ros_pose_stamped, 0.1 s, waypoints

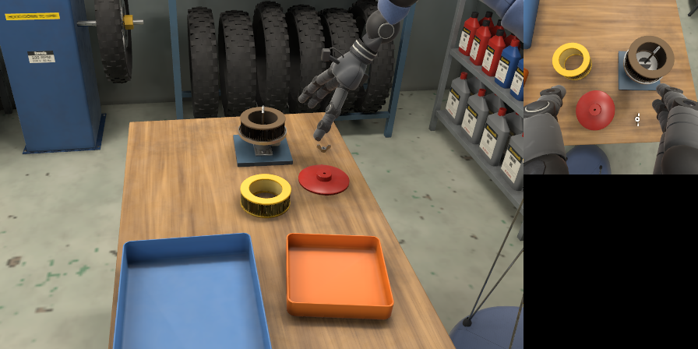R 681 -330 169, 52 -9 -85, -17 -99 0, 152, tips 0 -89 177, 15 88 178, -15 87 178. Camera 1122 793 805, -22 -80 -56, -97 25 3
pose: {position: {x: 0.6813, y: -0.3302, z: 0.1687}, orientation: {x: 0.958, y: -0.084, z: 0.275, w: 0.023}}
gripper: {position: 0.1523}
thumb: {thumb_x: 0.0000, thumb_y: -0.0892, thumb_z: 0.1771}
index: {index_x: 0.0152, index_y: 0.0876, index_z: 0.1783}
middle: {middle_x: -0.0152, middle_y: 0.0874, middle_z: 0.1780}

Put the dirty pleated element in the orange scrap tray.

pose: {position: {x: 0.7087, y: -0.3738, z: 0.1717}, orientation: {x: 0.933, y: -0.093, z: 0.347, w: 0.033}}
thumb: {thumb_x: 0.0000, thumb_y: -0.0893, thumb_z: 0.1766}
index: {index_x: 0.0152, index_y: 0.0869, index_z: 0.1785}
middle: {middle_x: -0.0152, middle_y: 0.0874, middle_z: 0.1777}
